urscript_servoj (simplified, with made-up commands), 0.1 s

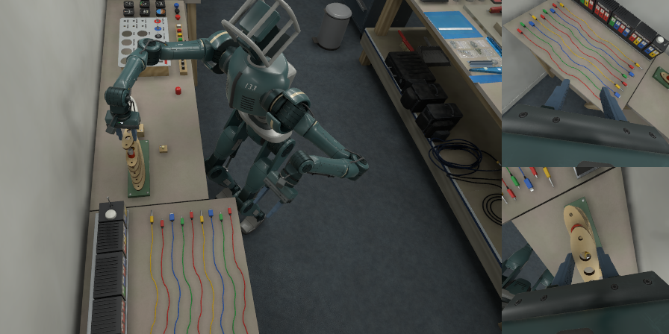R joints 103 16 -93 60 -79 97 -7, 573 -105 268, 0 0 -100, 78 -63 0, 41. L joints 133 115 -106 133 -101 79 19, 362 439 282, 67 0 -74, 0 -100 0, 57. Torso joints 397. Base. Camera 866 794 1357, -44 -39 -81, -76 64 11
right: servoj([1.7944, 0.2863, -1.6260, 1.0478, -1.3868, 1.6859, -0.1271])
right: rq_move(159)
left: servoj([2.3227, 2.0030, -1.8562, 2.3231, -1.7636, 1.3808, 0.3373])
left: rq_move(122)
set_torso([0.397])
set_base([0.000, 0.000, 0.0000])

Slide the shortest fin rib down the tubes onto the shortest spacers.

right: servoj([1.7755, 0.1830, -1.6238, 0.9166, -1.3993, 1.6816, -0.2776])
right: rq_move(191)
left: servoj([2.3230, 2.0034, -1.8556, 2.3240, -1.7629, 1.3811, 0.3375])
set_base([0.000, 0.000, 0.0003])
